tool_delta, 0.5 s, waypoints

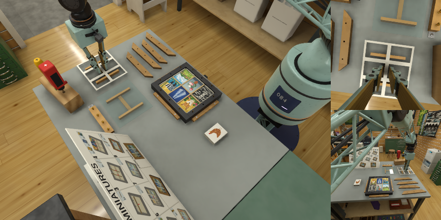R -290 728 663, 0 100 0, -78 0 -63, 22. Base. Camera 1583, 1 86 51, 100 -1 0

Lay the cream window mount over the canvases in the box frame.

R500500500500500499485 B500500500
